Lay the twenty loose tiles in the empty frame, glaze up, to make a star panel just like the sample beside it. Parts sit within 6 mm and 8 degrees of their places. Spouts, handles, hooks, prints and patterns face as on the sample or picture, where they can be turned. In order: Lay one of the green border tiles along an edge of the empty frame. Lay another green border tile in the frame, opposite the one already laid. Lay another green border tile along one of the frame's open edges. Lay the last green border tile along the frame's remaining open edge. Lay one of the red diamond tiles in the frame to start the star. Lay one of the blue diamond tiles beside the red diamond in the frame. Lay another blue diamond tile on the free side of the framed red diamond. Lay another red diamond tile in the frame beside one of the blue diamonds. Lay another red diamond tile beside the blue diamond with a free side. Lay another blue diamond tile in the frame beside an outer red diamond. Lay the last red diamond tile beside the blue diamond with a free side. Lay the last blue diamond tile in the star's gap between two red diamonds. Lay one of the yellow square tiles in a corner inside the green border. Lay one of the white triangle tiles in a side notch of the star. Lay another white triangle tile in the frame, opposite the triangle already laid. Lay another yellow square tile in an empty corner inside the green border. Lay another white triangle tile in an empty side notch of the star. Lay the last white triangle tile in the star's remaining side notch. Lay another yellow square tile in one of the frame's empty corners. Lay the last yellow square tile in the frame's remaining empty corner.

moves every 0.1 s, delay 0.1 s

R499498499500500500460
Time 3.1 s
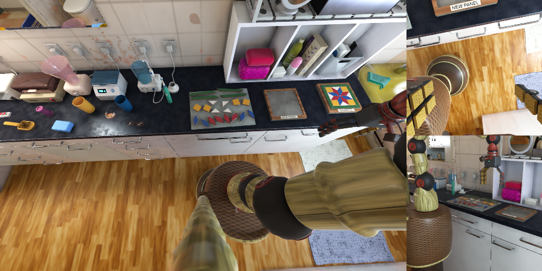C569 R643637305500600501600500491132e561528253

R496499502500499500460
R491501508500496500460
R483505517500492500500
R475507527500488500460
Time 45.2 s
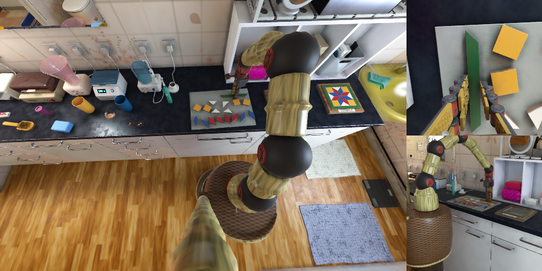C569 R555696402500600501509501400020e552560319

R501487498
R508481500
R517480501
R530482502
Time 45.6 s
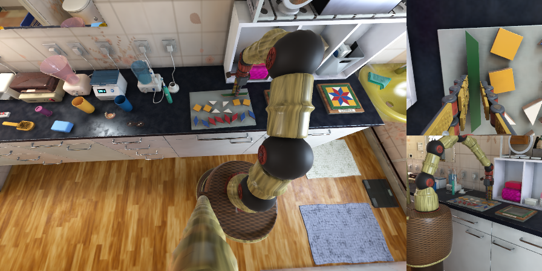C569 R556691402500600501509501400020e553558317

R541486502
R549491503
R553494504500501500500
R554496504
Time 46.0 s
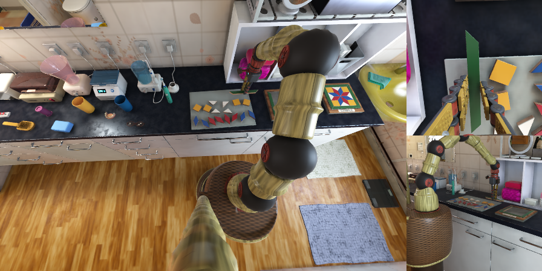C569 R572687403499600501509501400020e559557316

R554498503
R554499503
R554498503
R554498504
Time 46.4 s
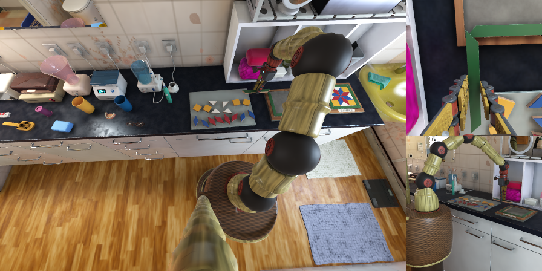C569 R594687405499600501508501400020e569560318

R553499504
R553501504500501499500
R552501504
R551502503
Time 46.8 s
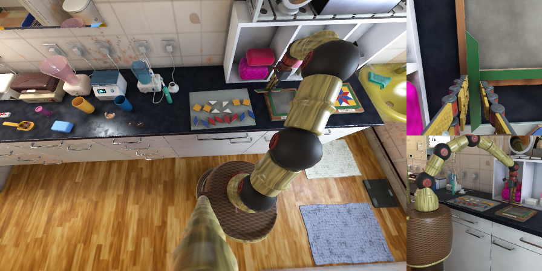C569 R615687408499600501507501400020e580565321

R548502503
R542502502
R533502502
R521501501
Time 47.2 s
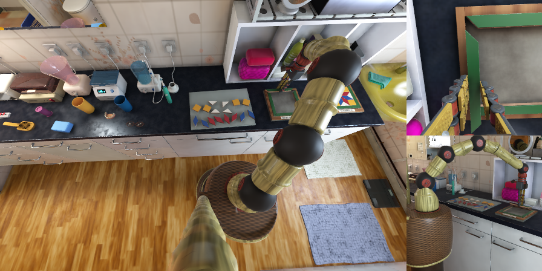C569 R634689409499600501507501400020e589573323

R511499500
R504498499
hold
hold
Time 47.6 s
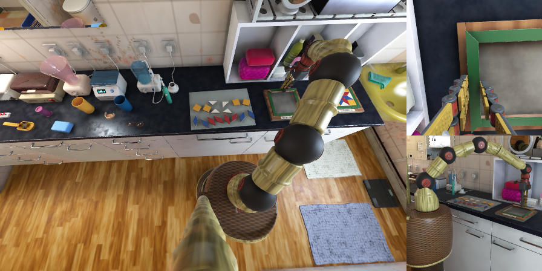C569 R639690410500600501507501400020e593576324

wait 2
R498498499
R497498499
R496498499
hold
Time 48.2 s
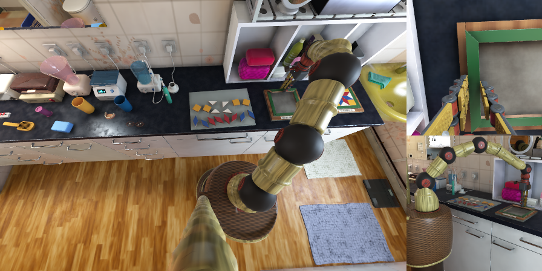C569 R638690410500600501507501400020e593576324

hold
hold
R499498499
R499500499
R499503499
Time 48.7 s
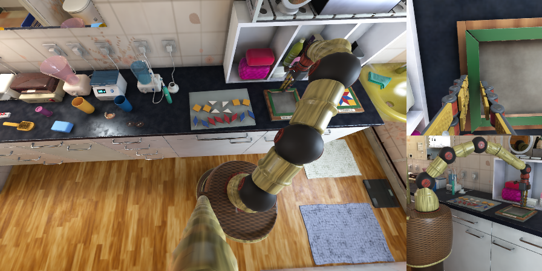C569 R638690410500600501507501400020e592576324

R499504499
R499504499
R499504499
R498504499
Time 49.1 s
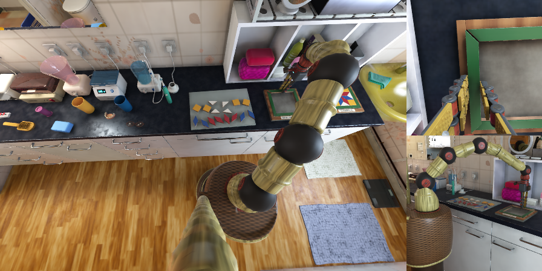C569 R638693410500600501507501400020e593577325

R498503499
R499501499
R499500499
hold
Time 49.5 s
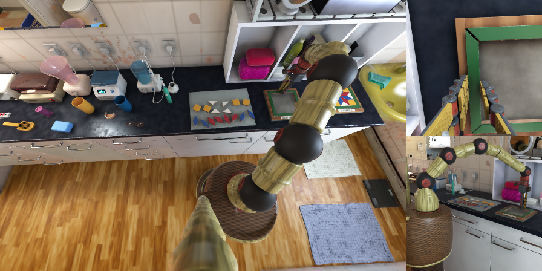C569 R638695410500600501507501400020e593578325

hold
R499498499500500500510
R499498499500500500504
hold
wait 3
